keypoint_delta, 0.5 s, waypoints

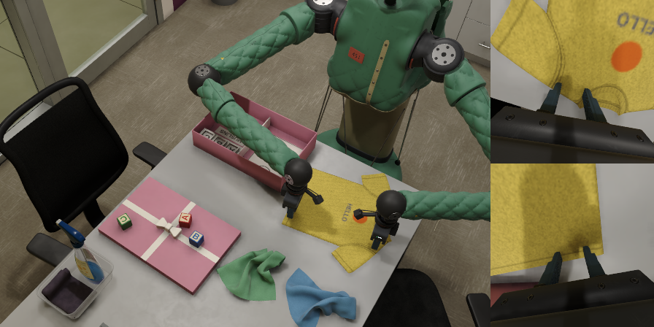R 175 1541 1003, 0 100 0, -40 0 -92, 41. L 444 1541 885, 0 100 0, 40 0 92, 41. Base. Camera 2324, 1 79 61, 100 -1 0

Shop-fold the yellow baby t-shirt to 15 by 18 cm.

R500508500 L500507499 B500500500
